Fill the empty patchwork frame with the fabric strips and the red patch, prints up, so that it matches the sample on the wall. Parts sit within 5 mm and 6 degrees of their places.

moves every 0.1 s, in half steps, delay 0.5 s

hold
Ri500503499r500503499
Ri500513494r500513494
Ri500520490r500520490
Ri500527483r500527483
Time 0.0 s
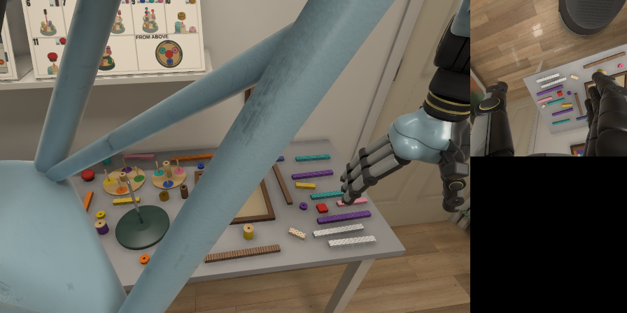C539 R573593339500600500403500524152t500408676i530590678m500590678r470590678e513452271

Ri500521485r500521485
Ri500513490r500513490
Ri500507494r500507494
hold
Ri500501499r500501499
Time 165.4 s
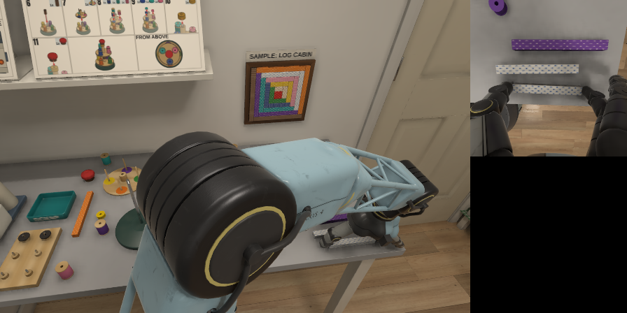C539 R579662361497598522599500513134t500418676i530614666m500576678r470618663e491548290

R400480573
R398488575
R398492575500498502500
R398496575
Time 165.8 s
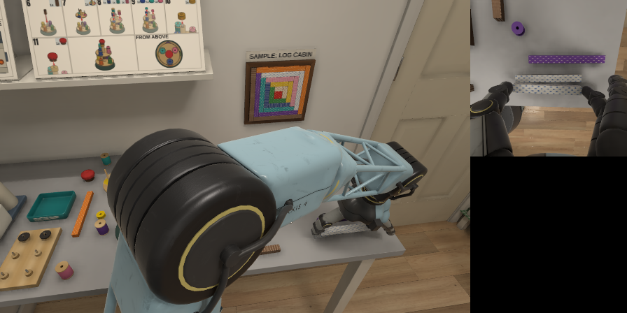C539 R569654369498598522599499513134t500418676i530613666m500576678r470617663e484545288

R398498575
R398496575
R400500577
R398502577
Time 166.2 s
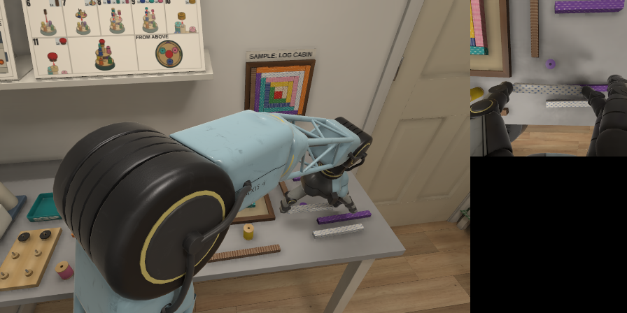C539 R544651387497598522599500514134t500419676i530613666m500576678r470613666e476543289

R398504575
R400504575
R402510573
R406514569
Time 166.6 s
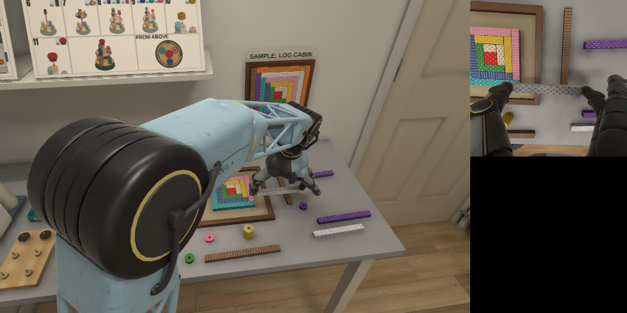C539 R522651404497598521599500514134t500419676i530613666m500576678r470613666e471544293

R423520554
R448526537
R473522521
R489510509
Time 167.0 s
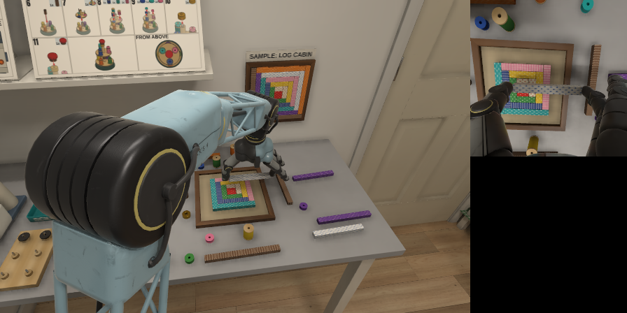C539 R500652420497598521599500514134t500419676i530613666m500576678r470613666e466546301

hold
R500500498502500500500
hold
hold
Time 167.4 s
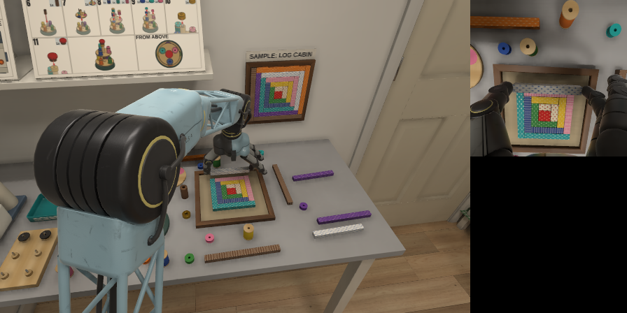C539 R491657427497598521599500514134t500418676i530613666m500576678r470613666e463549307

R500504500502500500500
R500510498
R502518496
R502520496
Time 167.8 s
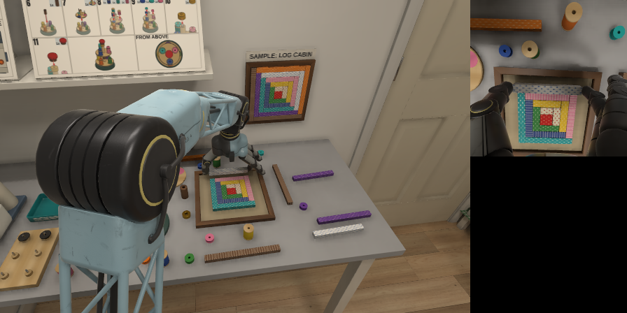C539 R490657427497597522599500514134t500418676i530613666m500576678r470613666e463549307

R500516496
R500508494
R500504494
hold
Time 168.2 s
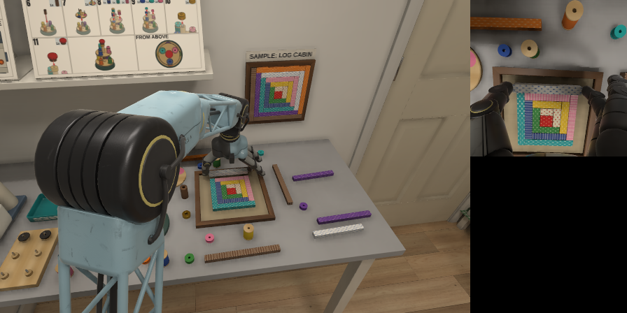C539 R491659427497597523599500514134t500418676i530613666m500576678r470613666e463549307

hold
hold
Rt500501500m500497500
Rt500501500m500500501
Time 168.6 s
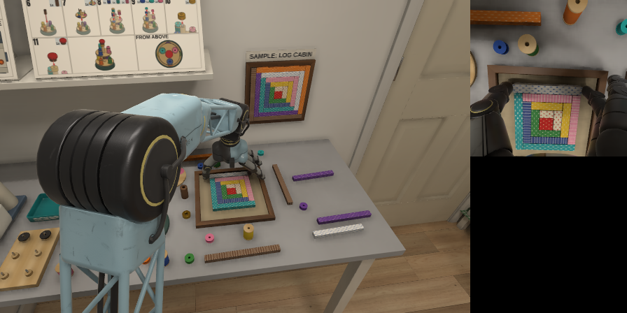C539 R491662426497597523599500514134t500418676i530613666m500576678r470613666e463549307

Rt500499500m500501500
hold
Rt500498500m500501500
hold
Rt500496500i500501499m500505500r500501499
Rt500495500i500506495m500507500r500506495
Rt500497500i500509493r500509493
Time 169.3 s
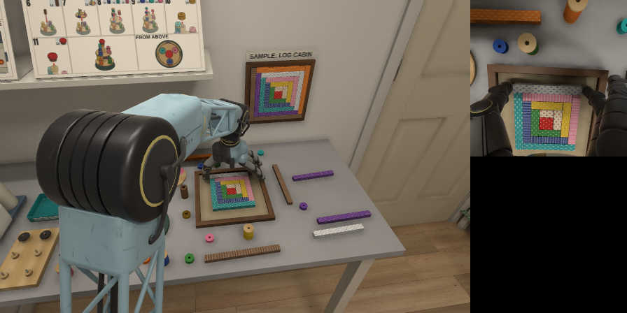C539 R491662426497597523599500514136t500417676i530613666m500577678r470613666e463549307

Ri500509493r500509493
Rt500501500i500506495r500506495
hold
Ri500501499r500502498
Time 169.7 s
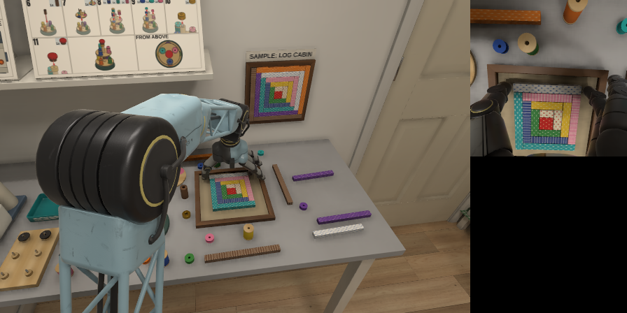C539 R491662426497597523599500514146t500413676i530615665m500582678r470614665e463549307

R500502500i500503497
Ri500503497
hold
Ri500503497
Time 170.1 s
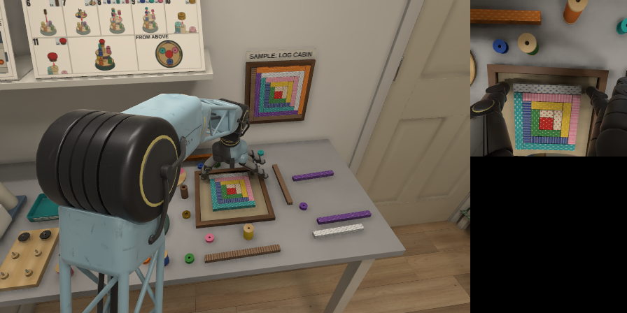C539 R491662426497597523599500514149t500413676i530623659m500585678r470623658e463549307

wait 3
R500496500502502498500
R500490500
R500480500
R500474500
R500472500
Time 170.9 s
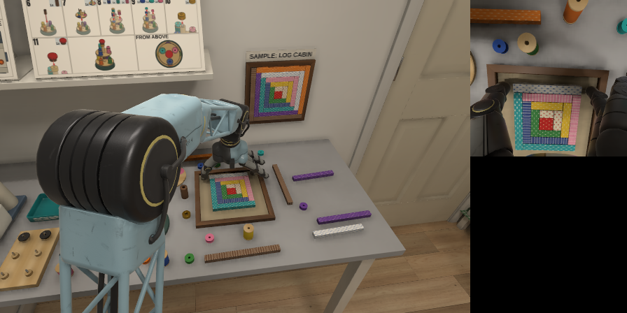C539 R491662426497597523599500514149t500413676i530622659m500585678r470624657e463549307

R500474500
R500482500
hold
R500498500
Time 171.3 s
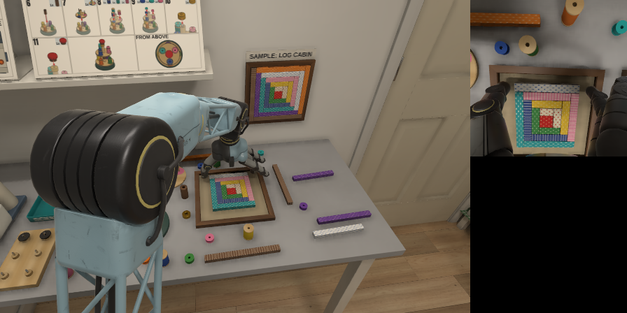C539 R491658426498597524599499513149t500413676i530622659m500585678r470624657e462548305

hold
hold
R506496496500496500500t500504500i500503498m500496500
R512492493498492500500t500507500m500493500
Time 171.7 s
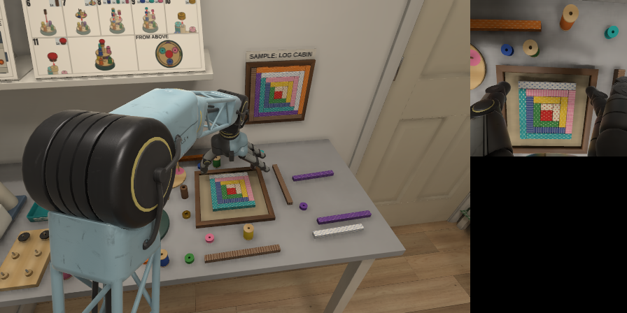C539 R491654426498597524599499513149t500413676i530622659m500585678r470624657e462548304

R517490491498492500500t500510500m500490500
R517492491498492500500t500510500m500490500
R521492485498490500500t500508500m500490500
R525492481498486498500t500506500m500489500
R531494480498482498500t500506500m500489500
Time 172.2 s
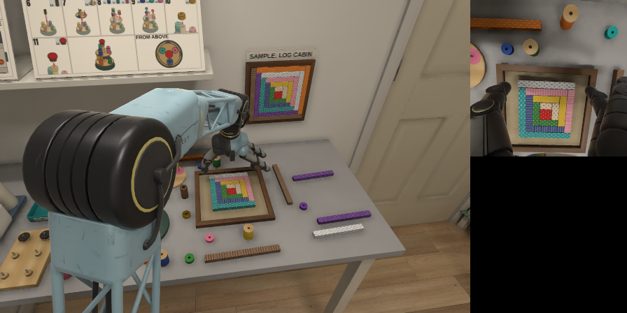C539 R492653425497597523599499516141t500417676i530623658m500581678r470624657e463547304

R537496478498480500500t500507500m500489500
R539496476496480500500t500508500m500489500
R537496474496478498500t500508500m500489500
R537498474496476498500t500508500m500489500
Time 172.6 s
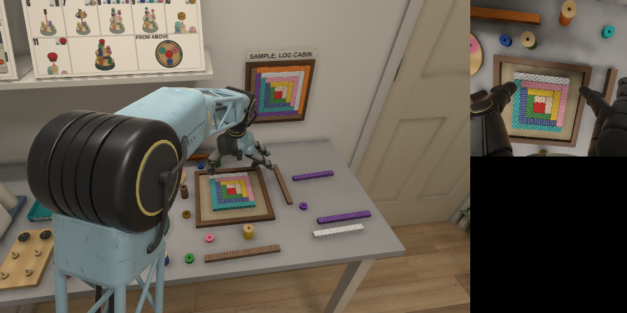C539 R497651421496598522597498526115t500428676i530624657m500566678r470624657e465547302

R542498472496476498500t500509500m500489494
R544498472496478498500t500509500m500489489
R542498472498478498500t500509500m500489485
R544500472498476498500t500509500m500490488
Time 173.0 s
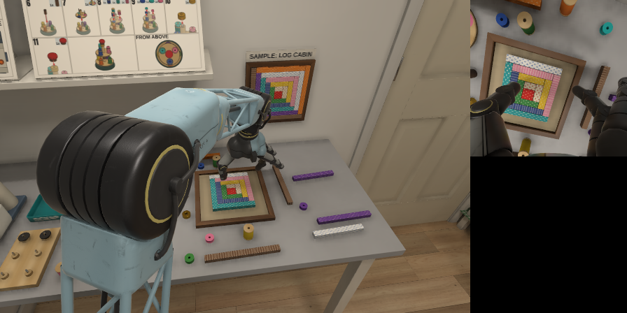C539 R504651417494598519592498539096t500435676i530625657m500554678r470624657e468547301

R544500470496476498500t500509496m500491493
R542500472496476498500t500510491m500490498
R542500472498476496500t500511486m500490499
R542500472498478496500t500510485m500489500
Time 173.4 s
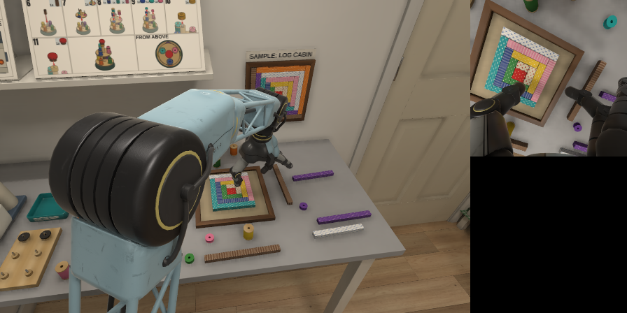C539 R514650410492598516582497557067t500446676i530625657m500536664r470624657e472546299

R542498472496478498500t500510490m500495500
R544500472496476498500t500508495m500496500
R544500472498476496500t500507499
R542500472498478496500t500506501
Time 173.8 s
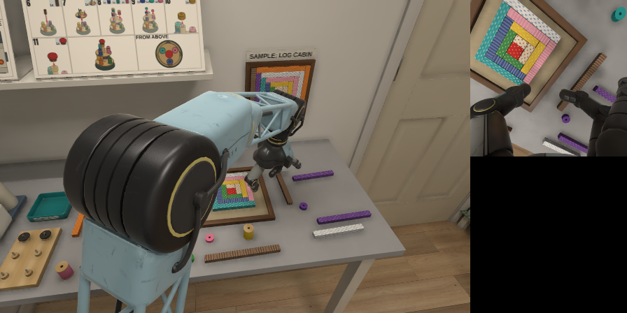C539 R522650405492599513572497570045t500458668i530625657m500526660r470624657e475547298

R542500472498478496500t500505501
R544502472498476496500t500506500
R542500472498476496500t500505500
R542502472498476496500t500505500
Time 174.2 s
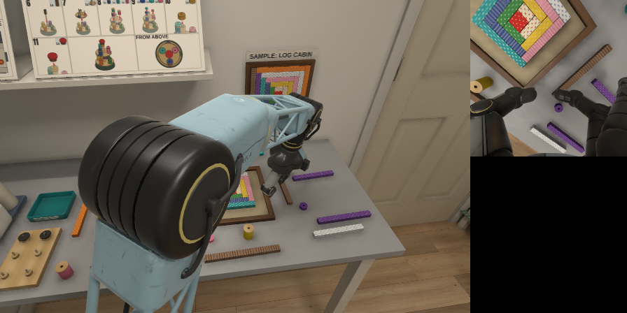C539 R532650398492599510558497581027t500469657i530625657m500519660r470624657e479547297

R542502472500476496500t500501499m500498499r500500501
R542502470500478496500t500502498i500496504m500494497r500497503
R542502470500478496500t500502500i500501500m500501500r500500501
R542504472498476496500t500502500i500499501m500499500r500499501
